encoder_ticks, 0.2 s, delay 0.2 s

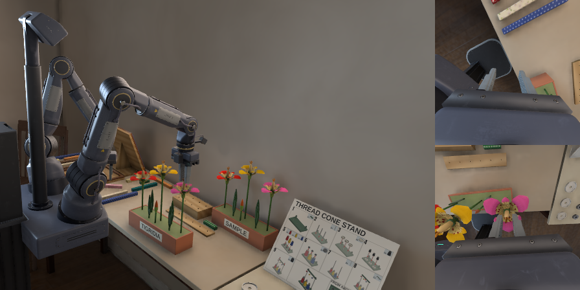R joints -4 9 -15 103 -20 64 -5, 404 -329 310, 2 -1 -100, 4 -100 1, 21. L joints -37 24 -17 133 -22 34 100, 302 118 182, 0 0 -100, 86 -50 -1, 50. Torso joints 577. Base. Camera -552 -1445 925, 68 67 -30, 72 -69 8
2002,2152,1881,3221,1824,2777,1990,21,1631,2321,1859,3558,1796,2432,3190,50,577,0,0,2048

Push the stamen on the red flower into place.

1934,2121,1927,3136,1826,2932,2060,60,1631,2322,1859,3558,1796,2432,3190,50,577,0,0,2048
